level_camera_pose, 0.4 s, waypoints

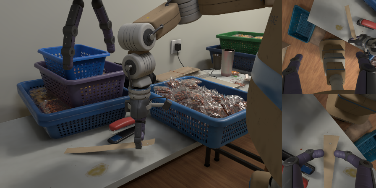R -6 398 669, 0 100 0, -11 0 -99, 20, tips 0 -19 130, 0 18 131. L -94 96 494, 0 100 0, 38 0 93, 126, tips 0 75 146, 0 -74 147. Camera 433, 0 34 94, 100 1 0
R498599417500600500489500401020t500500500i500500500 L477524373500600500538500593126t500500500i500500500

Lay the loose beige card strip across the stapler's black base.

R498599418501600500477500403018t500502499i500498499
